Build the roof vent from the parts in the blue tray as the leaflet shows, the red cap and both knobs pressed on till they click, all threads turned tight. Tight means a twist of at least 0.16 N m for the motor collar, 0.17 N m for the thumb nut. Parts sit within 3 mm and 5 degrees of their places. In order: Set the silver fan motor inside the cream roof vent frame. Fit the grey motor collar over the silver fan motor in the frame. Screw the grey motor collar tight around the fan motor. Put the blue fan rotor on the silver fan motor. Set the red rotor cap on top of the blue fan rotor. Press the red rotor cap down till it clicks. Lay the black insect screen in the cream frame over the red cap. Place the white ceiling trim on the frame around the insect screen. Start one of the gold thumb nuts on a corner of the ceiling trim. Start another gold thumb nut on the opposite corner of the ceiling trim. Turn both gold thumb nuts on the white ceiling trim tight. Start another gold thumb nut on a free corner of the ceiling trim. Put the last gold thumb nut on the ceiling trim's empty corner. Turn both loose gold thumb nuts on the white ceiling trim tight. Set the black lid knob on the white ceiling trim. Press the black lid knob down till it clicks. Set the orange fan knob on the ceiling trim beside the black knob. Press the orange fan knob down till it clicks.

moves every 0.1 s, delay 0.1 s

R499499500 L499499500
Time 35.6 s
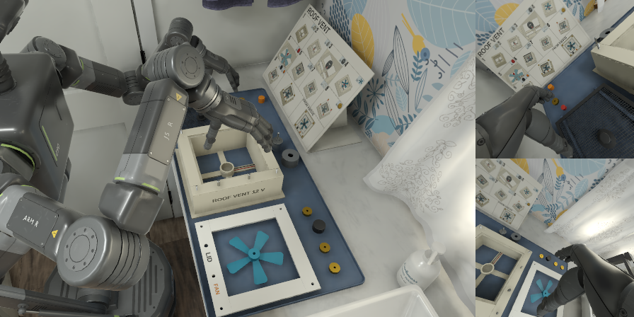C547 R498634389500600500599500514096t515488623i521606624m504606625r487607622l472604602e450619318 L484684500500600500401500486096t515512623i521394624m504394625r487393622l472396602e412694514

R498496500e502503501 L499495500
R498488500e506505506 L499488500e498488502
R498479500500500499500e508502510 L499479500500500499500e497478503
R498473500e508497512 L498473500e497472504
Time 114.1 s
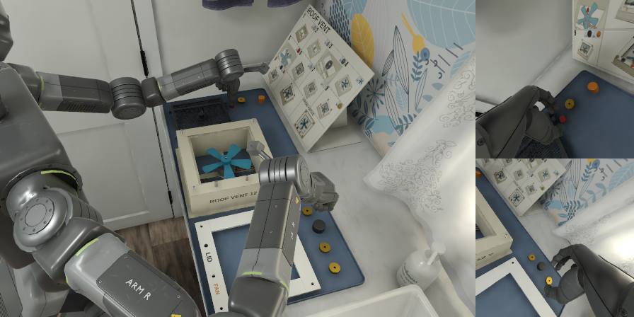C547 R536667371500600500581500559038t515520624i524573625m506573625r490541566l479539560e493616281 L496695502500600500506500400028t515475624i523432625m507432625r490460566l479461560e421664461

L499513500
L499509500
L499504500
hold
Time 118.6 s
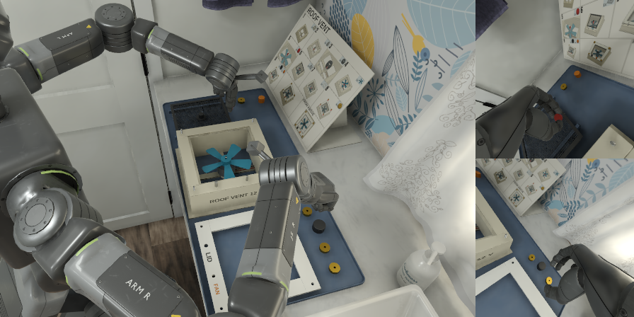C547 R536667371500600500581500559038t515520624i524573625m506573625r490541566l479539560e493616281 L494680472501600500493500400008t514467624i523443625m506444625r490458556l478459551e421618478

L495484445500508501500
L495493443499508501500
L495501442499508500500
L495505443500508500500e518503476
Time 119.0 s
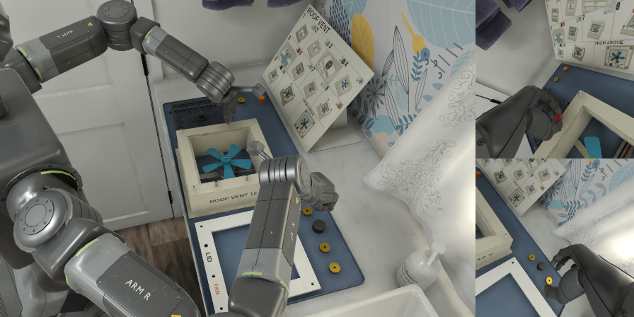C547 R536667371500600500581500559038t515520624i524573625m506573625r490541566l479539560e493616281 L493675449500600500482500402008t514467624i523443625m506444625r490458556l478459551e427616471

L495507449500507500500e517503476
Re500498500 L495507458500505500500e516507477
L496508470500504500500e510513485
L498508482e506510490
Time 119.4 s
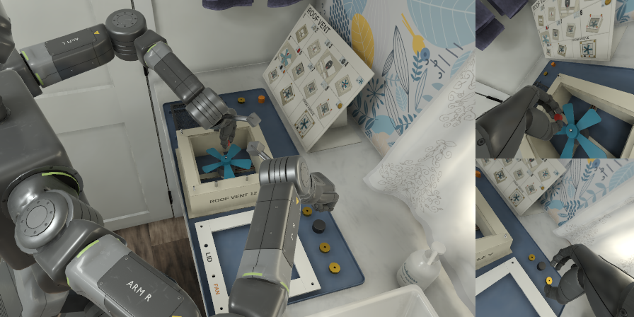C547 R536667371500600500581500559038t515520624i524573625m506573625r490541566l479539560e493616281 L492678430500600501474501404008t514467624i523443625m506444625r490458556l478459551e433618462

L498508493499501500500
hold
hold
hold
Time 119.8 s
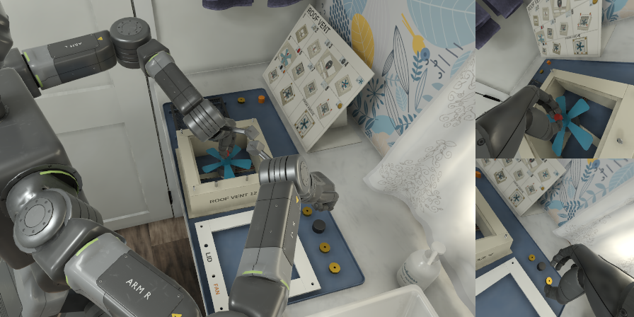C547 R536667371500600500581500559038t515520624i524573625m506573625r490541566l479539560e493616281 L492680426500600500472500404008t514467624i523443625m506444625r490458556l478459551e433620461

L499500499501500502500
L500501499502500504500
L500503500502500504500
L499504501
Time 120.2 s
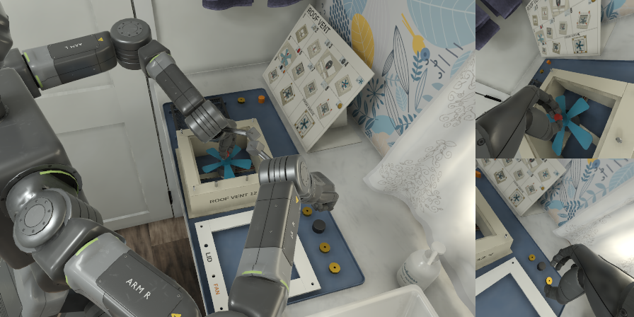C547 R536667371500600500581500559038t515520624i524573625m506573625r490541566l479539560e493616281 L492681426497600502472501404008t514467624i523443625m506444625r490458556l478459551e435620459

L499506501501500501500t500490497m500506497r500499499
L499506500e501509498
L498503500
hold
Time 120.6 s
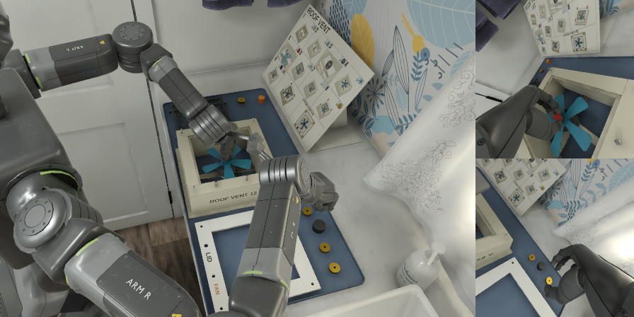C547 R536667371500600500581500559038t515520624i524573625m506573625r490541566l479539560e493616281 L492683426495600503472501404008t514467624i523443625m506445625r490457556l478458551e435623459

hold
hold
hold
Lt500493498i500503499m500504499
Lt500498500i500501500m500501500
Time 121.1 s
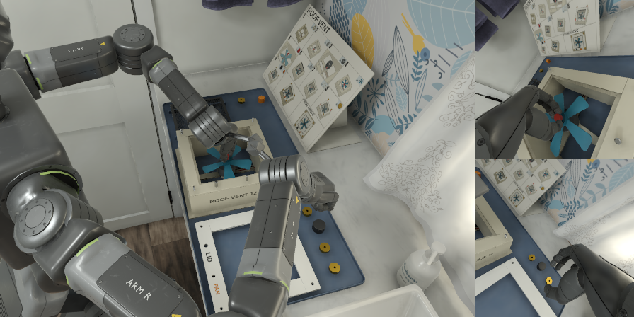C547 R536667371500600500581500559038t515520624i524573625m506573625r490541566l479539560e493616281 L492683426495600503472501404008t514467624i523443625m506445625r490457556l478458551e435623459

Lt500501500i500499500m500499500
Lt500501500i499499500m500499499
Lt500502500i500498500m500498500
Lt500502500i500497500m500498500
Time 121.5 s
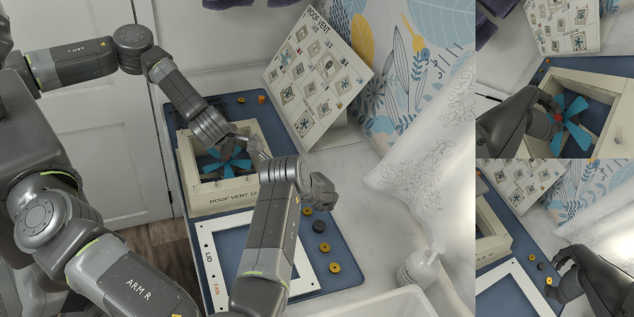C547 R536667371500600500581500559038t515520624i524573625m506573625r490541566l479539560e493616281 L492683426495600503472501404012t514469624i523442625m507443625r490457556l478458551e435623459

Lt500506500i500492500m500492500r500501502l500501502
Lt501506500i500491500m500487499r500501504
Lt501504500m500491500r500502507l501502505
Lm500496500l501501503
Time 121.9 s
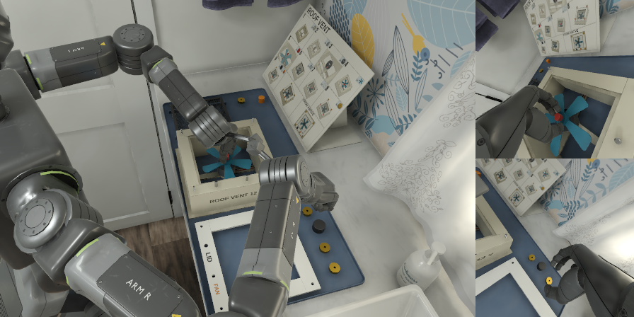C547 R536667371500600500581500559038t515520624i524573625m506573625r490541566l479539560e493616281 L492683426495600503472501404027t514475624i524433625m507432625r490459559l478460553e435623459

Lr500500504
Lm500501500r500500502l500500502
L499498500r500500502
L499493500r500500502
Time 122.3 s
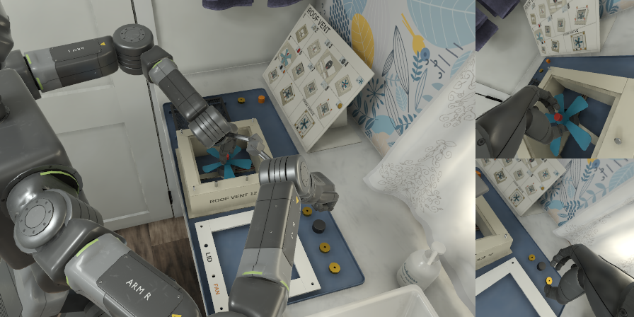C547 R536667371500600500581500559038t515520624i524573625m506573625r490541566l479539560e493616281 L492683426495600503472501404029t515475624i524432625m507431625r490460564l478461557e435623459

L499489502l500500502
L499489508499500498500r500500501
L499491514498500497500
L500495516498500496500l501500501
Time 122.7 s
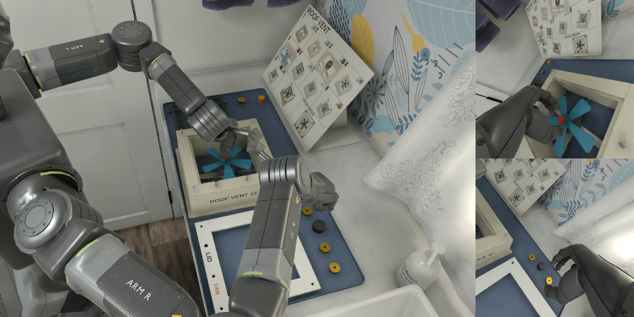C547 R536667371500600500581500559038t515520624i524573625m506573625r490541566l479539560e493616281 L492680429497600502472501404029t515476624i524432625m507431625r490460566l478461559e433621462

L500498513498500497500
L499500507499500498500
hold
hold
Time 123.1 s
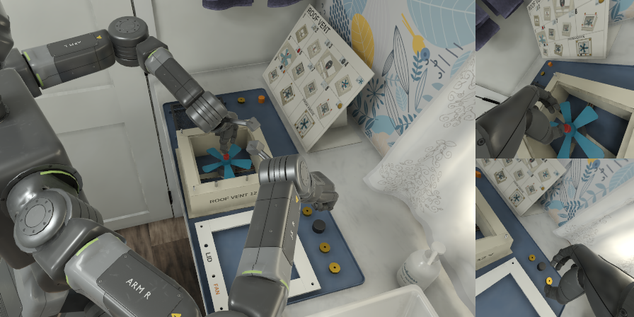C547 R536667371500600500581500559038t515520624i524573625m506573625r490541566l479539560e493616281 L493680432500600500472500404029t515475624i524432625m507431625r490460566l479461560e431621465

hold
hold
L499502501
L499505502
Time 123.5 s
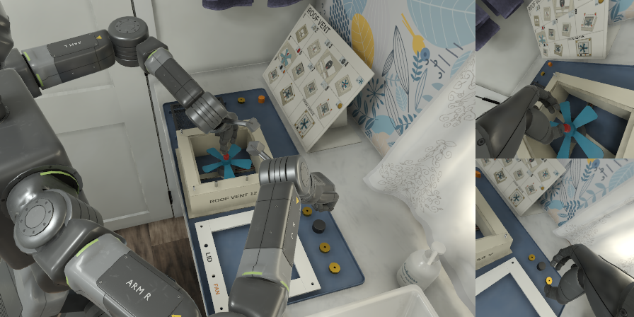C547 R536667371500600500581500559038t515520624i524573625m506573625r490541566l479539560e493616281 L493680432500600500472500404029t515475624i524432625m507431625r490460566l479461560e431621465

L499507501
L498506501
L498509501
L499512501
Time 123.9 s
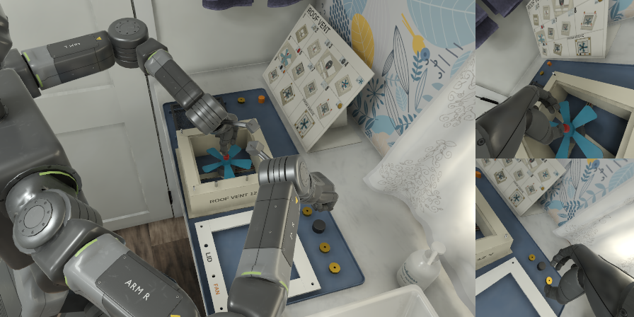C547 R536667371500600501581500559038t515520624i524573625m506573625r490541566l479539560e493616281 L493681432501600499472500404029t514475624i524432625m507431625r490460566l479461560e431623465

L499514502t501500501
L499516502
L498517502
R501500502
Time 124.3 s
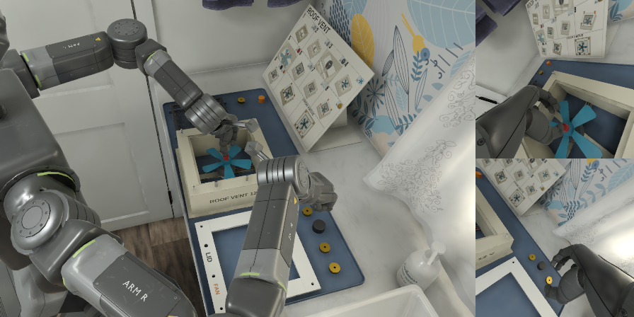C547 R535667371500600501581500559038t515520624i524573625m506573625r490541566l479539560e493616281 L493681432501600498472499404027t514474623i524432625m507431625r490460566l479461560e431623465

Lt502502502
Lt502502502
Lt503503502
L499514503
L499508503
L499502502
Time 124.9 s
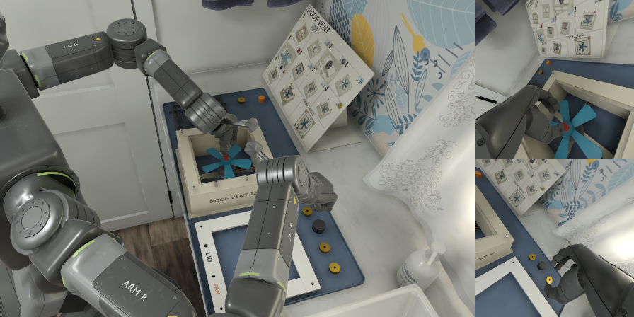C547 R535667371500600501581500559038t515520624i524573625m506573625r490541566l479539560e493616281 L492681432501600498472498404028t515474624i524432625m507431625r490460566l479461560e431623466

L499496500t502503501
L499494499
L499494499t500501500
Lt498499499
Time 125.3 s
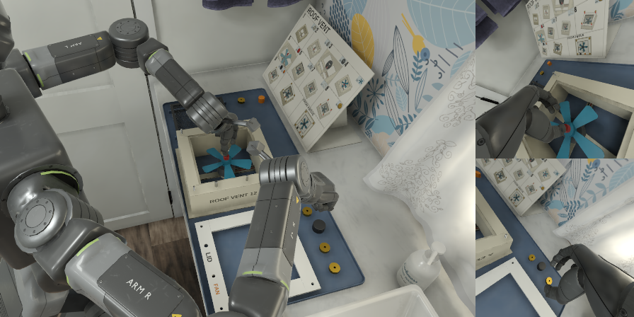C547 R536667371500600500581500559038t515520624i524573625m506573625r490541566l479539560e493616281 L493680432500600499472499404031t517477626i524432625m507431625r490460566l479461560e431622465

Lt498498499
hold
L498498501t500501500i500498500m500498500
L497494505t500501500e498494503
